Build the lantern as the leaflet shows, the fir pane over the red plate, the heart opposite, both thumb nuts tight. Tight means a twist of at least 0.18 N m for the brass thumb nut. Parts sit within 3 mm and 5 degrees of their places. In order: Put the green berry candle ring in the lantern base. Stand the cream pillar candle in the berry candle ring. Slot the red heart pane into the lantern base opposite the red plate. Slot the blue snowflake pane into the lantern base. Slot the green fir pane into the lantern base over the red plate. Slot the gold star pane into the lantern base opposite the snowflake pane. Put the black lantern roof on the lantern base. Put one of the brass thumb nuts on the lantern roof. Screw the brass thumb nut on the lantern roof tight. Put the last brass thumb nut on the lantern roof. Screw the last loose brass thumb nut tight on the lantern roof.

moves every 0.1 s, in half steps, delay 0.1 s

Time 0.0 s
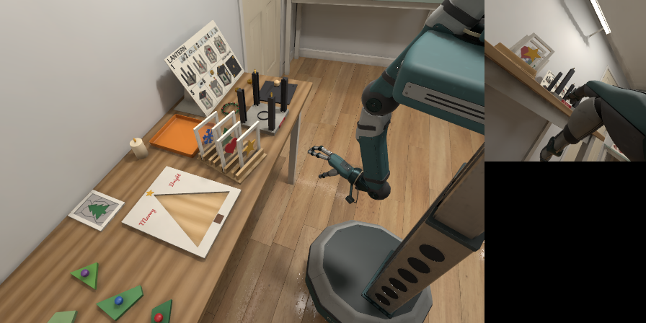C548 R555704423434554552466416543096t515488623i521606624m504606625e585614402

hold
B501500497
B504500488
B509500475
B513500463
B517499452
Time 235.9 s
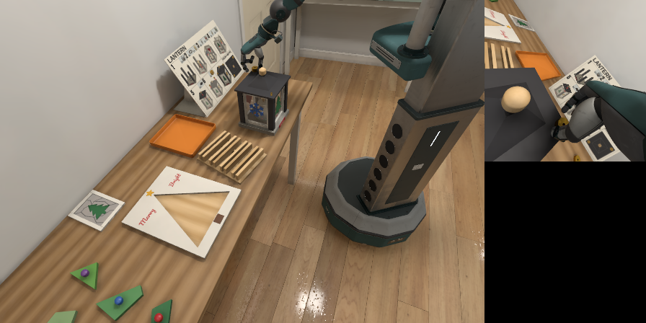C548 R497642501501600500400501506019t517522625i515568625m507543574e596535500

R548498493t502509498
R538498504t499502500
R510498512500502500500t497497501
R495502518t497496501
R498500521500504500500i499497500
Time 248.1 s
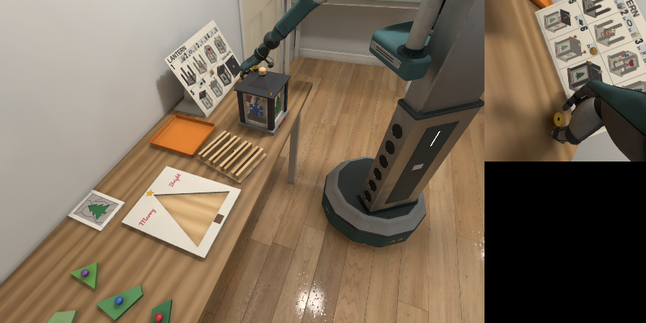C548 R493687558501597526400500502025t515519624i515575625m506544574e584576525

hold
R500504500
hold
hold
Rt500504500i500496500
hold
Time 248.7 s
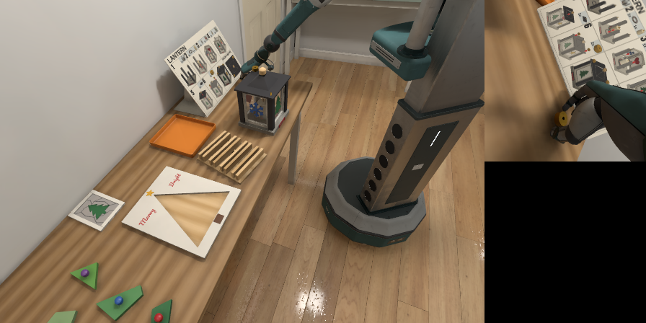C548 R493689558500597526400500502024t515520624i515574625m506544574e584578525

Rt500504500i500496500
Rt500504500i500496500
Ri500496500
Rt500503500i500496500
Rt500503500i500496500
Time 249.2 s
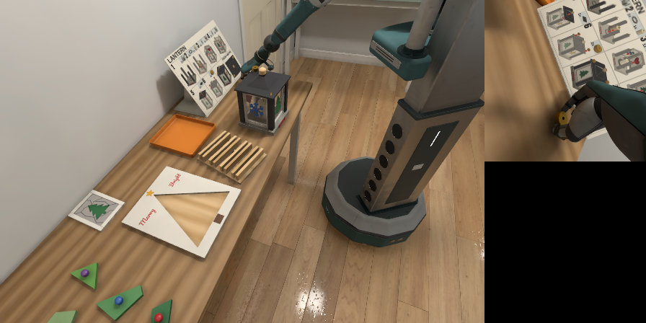C548 R493689558500597526400500502016t515525624i515568625m506543574e584578525

Rt500503500i500496500
Rt500503500i500496500
Rt500501500i500495500
Rt500502499i500497499
Rt501507498i501493498m500500498
Rt501512497i502490497m500500497
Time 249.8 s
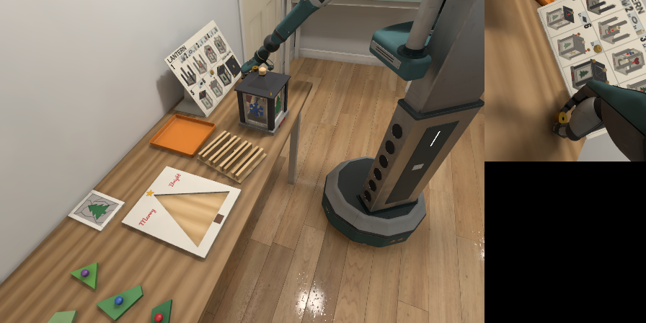C548 R493688558500597526400500502012t515527624i515564625m506544574e584578525

Rm500500497
Ri501490497m500500497
R502492501m500500497
R500482500m500500497
R500466500m500500497
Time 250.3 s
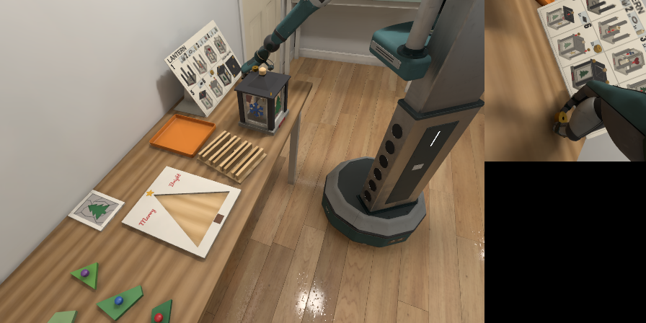C548 R493687558500597526400500502010t515528624i515564625m506544569e584577525

R501450498
R500450500m500500497
R503474499
R502494501m500500497
hold
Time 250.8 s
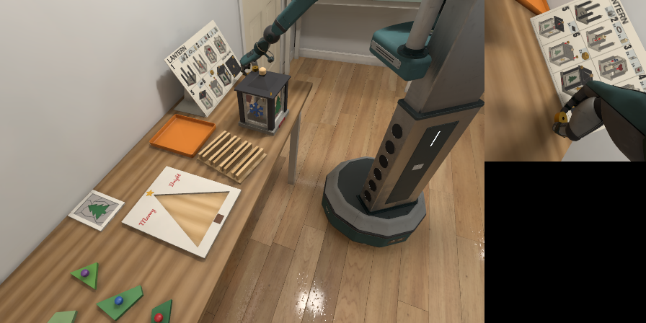C548 R493678557500597526400500502010t515528624i515564625m506544565e585569525

hold
R520458492m500501499
R539418486
R548398482
R548398482
